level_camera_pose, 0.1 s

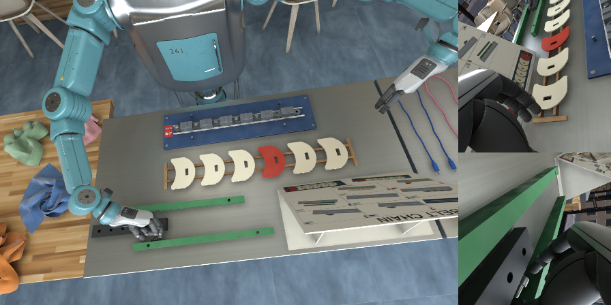R -316 711 10, 12 81 -57, 99 -6 12, 26, tips 15 18 125, 15 75 126, 7 44 74. L 412 582 382, 0 100 0, 75 0 67, 56, tips 15 -11 124, 21 -82 126, 4 -83 125. Base. Camera 736, -9 93 37, 100 10 0
R421678252512581443599494512026t500500500i500500500m500500500 L603645345500600500575500567056t500500500i500500500m500500500 B500500500

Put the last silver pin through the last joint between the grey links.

R421680253512581443599494512026t500501500
